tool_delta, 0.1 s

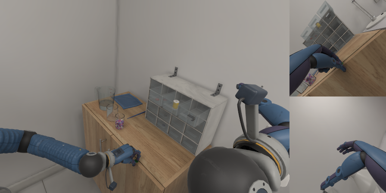R 276 112 275, 35 -17 92, 93 -7 -36, 116, tips 15 -27 139, 23 111 142, 6 111 142, -11 111 137. L 17 632 527, 43 82 38, -61 58 -54, 2, tips 16 -30 145, 16 -59 142, 6 -35 79, -9 -32 68. Camera 634, 5 47 88, 99 -10 0

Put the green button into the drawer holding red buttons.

R500500500 L500498500498500500498t499495499i500504499m500501497r500500499
